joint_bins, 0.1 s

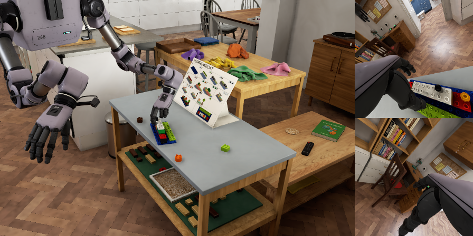R joints 42 5 84 139 93 -141, 663 -348 341, 5 -29 -96, 52 -81 27, 96, tips 15 -12 123, 26 105 124, 5 106 125, -16 106 122, -40 102 103. L joints 0 30 98 66 -88 -75, 389 333 95, 0 0 -100, -16 99 0, 76, tips 15 -2 124, 25 -93 125, 5 -94 125, -11 -40 66, -27 -38 60. Torso joints 615. Base. Camera 1459 -687 869, -60 65 -46, 73 68 1

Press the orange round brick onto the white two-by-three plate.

128 128 128 128 128 128 255 128 128 128 128 128 128 128 128 128 128 128 128 128 128 128 137 117 121 113 135 144 162 128 129 128 128 131 128 128 131 128 128 128 128 128 128 128 128 128 128 128
